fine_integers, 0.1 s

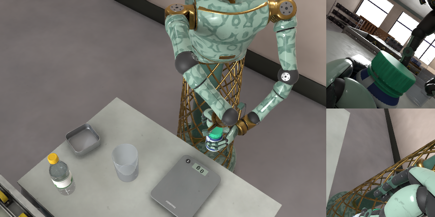R 343 -99 131, 0 -1 -100, -98 -22 0, 33, tips 18 21 107, 17 65 108, 3 68 107. L 346 -91 73, -17 -98 -12, -98 17 -4, 38, tips 13 -16 103, 17 -68 105, 4 -65 104. Camera 1086 -331 1182, -63 6 -78, 10 99 -1
34262,-9881,13138,24513,-19590,91,3317,1816,2086,10659,1717,6480,10760,306,6848,10748,34586,-9133,7313,11395,-14023,10571,3791,1288,-1607,10311,1705,-6838,10460,409,-6476,10443

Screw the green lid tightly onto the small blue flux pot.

34339,-13168,15714,24789,-18599,928,8060,1116,-1914,9959,1777,8930,10419,315,8914,10502,34462,-9328,7254,11433,-14130,10540,2278,1524,-4105,9708,1659,-5127,10330,400,-6026,10309
